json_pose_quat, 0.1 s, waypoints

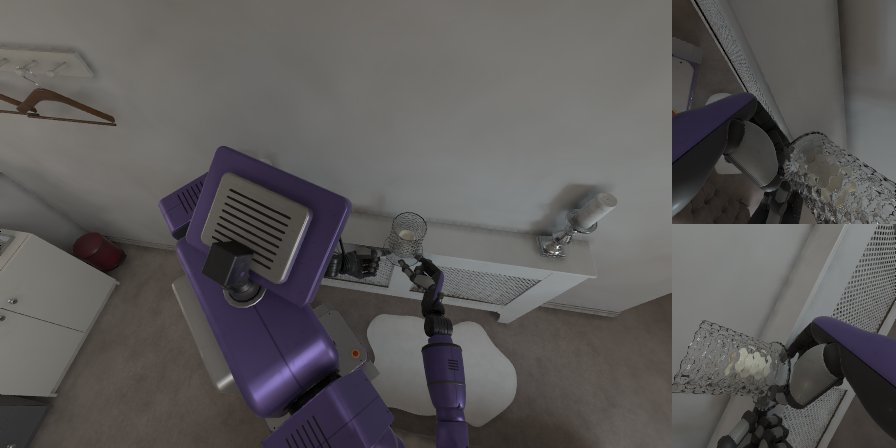R 668 -12 8, -4 99 -15, 91 -2 -40, 40, tips 27 36 218, 26 128 219, 11 77 130, -17 70 115, -38 69 104. L 613 82 -10, 90 -42 -11, -5 -36 93, 0, tips 37 -77 140, 30 -84 218, 11 -76 130, -17 -70 116, -39 -68 105. Camera 98 -344 1336, 26 45 -85, 82 -57 -5
{"right": {"position": [0.668, -0.012, 0.008], "rotation": [0.556, -0.626, -0.425, -0.343], "gripper": 0.040, "thumb": [0.027, 0.036, 0.218], "index": [0.026, 0.128, 0.219], "middle": [0.011, 0.077, 0.130], "ring": [-0.017, 0.070, 0.115], "little": [-0.038, 0.069, 0.104]}, "left": {"position": [0.613, 0.082, -0.010], "rotation": [0.491, 0.688, 0.285, 0.452], "gripper": 0.000, "thumb": [0.037, -0.077, 0.140], "index": [0.030, -0.084, 0.218], "middle": [0.011, -0.076, 0.130], "ring": [-0.017, -0.070, 0.116], "little": [-0.039, -0.068, 0.105]}}

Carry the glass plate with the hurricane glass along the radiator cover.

{"right": {"position": [0.673, -0.016, 0.011], "rotation": [0.547, -0.623, -0.434, -0.352], "gripper": 0.039, "index": [0.027, 0.127, 0.219], "little": [-0.037, 0.069, 0.104]}, "left": {"position": [0.614, 0.082, -0.004], "rotation": [0.494, 0.686, 0.285, 0.452], "thumb": [0.037, -0.078, 0.141], "index": [0.030, -0.083, 0.218], "little": [-0.038, -0.068, 0.104]}}
